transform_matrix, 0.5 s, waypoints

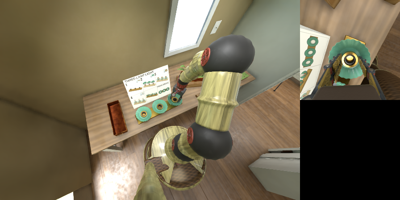R 428 -148 94, 0 -1 -100, -80 -60 0, 55. Base. Camera 39 175 901, 46 -10 -88, -21 -98 0
matrix: 0.605 -0.796 0.005 0.428 -0.796 -0.605 -0.012 -0.148 0.012 0.004 -1.000 0.094; gripper: 0.055
base: 0.000 0.000 0.000

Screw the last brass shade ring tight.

matrix: -0.379 -0.925 0.011 0.428 -0.925 0.379 -0.003 -0.147 -0.001 -0.012 -1.000 0.094; gripper: 0.047
